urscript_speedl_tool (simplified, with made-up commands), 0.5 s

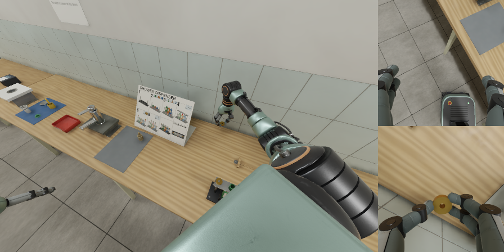R 203 610 591, 0 100 0, -98 0 -20, 20, tips 0 -19 145, 12 19 146, -12 18 146. L -505 470 111, -20 91 37, 82 -5 56, 126, tips 0 75 145, 12 -74 147, -12 -74 147. Base. Head -35 47. Camera 1595, 0 73 68, 100 0 0

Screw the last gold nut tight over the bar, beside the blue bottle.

right: speedl(in_tool([-0.002, 0.000, 0.001, 0.00, 0.00, 0.00]), a=5)
right: rq_move(245)
right: set_thumb([0.000, 0.000, 0.000])
right: set_index([0.000, 0.000, 0.000])
right: set_middle([0.000, 0.000, 0.000])
left: speedl(in_tool([0.001, 0.001, 0.001, 0.00, 0.00, 0.00]), a=5)
left: rq_move(0)
left: set_thumb([0.000, 0.000, 0.000])
left: set_index([0.000, 0.000, 0.000])
left: set_middle([0.000, 0.000, 0.000])
set_base([-0.069, 0.013, -0.021])
set_head([0.00, 0.00])
